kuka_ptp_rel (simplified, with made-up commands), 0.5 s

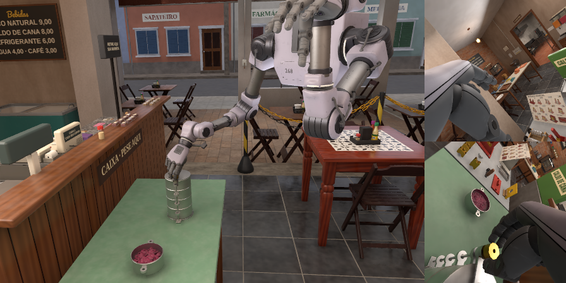R joints -15 28 103 29 -45 -32, 414 -412 1026, 16 -26 -95, 86 51 0, 26, tips 14 26 124, 22 67 125, 5 67 125, -11 40 66, -27 38 59. L joints 52 3 126 0 -106 0, 566 291 1588, 57 5 -82, -82 -2 -57, 96, tips 15 12 123, 26 -105 124, 5 -106 125, -16 -106 122, -40 -102 103. Torso joints 748. Base. Camera 1082 676 1601, -60 -74 -31, -77 64 -3

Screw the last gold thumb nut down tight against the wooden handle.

R: PTP_REL {A1 -0.10, A2 -1.62, A3 -0.03, A4 -4.27, A5 -0.04, A6 3.10}
R: GRIP(18.2)
R: SET_thumb({thumb_x 0.4, thumb_y 3.4, thumb_z 0.0})
R: SET_index({index_x 0.1, index_y -4.7, index_z 0.0})
R: SET_middle({middle_x 0.0, middle_y -4.4, middle_z 0.0})
